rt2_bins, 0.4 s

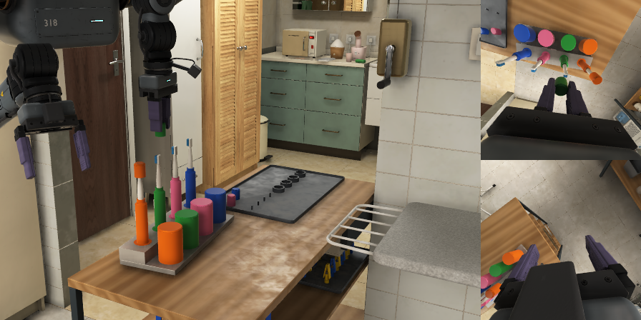R 507 -302 294, 44 -10 -89, -16 -99 3, 94. L 407 17 306, 0 0 -100, 38 -92 0, 25. Camera 1459 -793 619, -67 69 -29, 72 70 1

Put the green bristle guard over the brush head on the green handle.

0 128 128 128 128 128 128 0 130 120 120 128 128 128 192
